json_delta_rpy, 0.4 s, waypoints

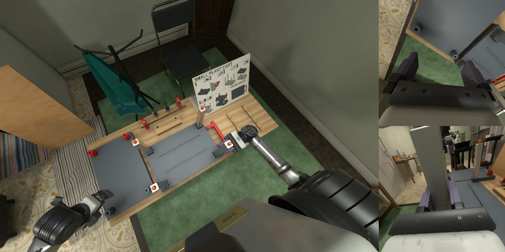R 244 -233 230, -2 99 15, 100 1 1, 30. L 287 340 265, 8 -2 -100, 47 -88 6, 94. Base. Head -29 69. Camera 209 -27 871, 32 -17 -93, -48 -88 0

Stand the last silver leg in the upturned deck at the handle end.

{"right": {"position": {"x": 0.2, "y": 0.3, "z": -10.5}, "grip": 0.00}, "left": {"position": {"x": 0.1, "y": 0.0, "z": 0.0}}, "base": {"forward": 0.0, "left": -0.1, "turn_left": 0.0}}
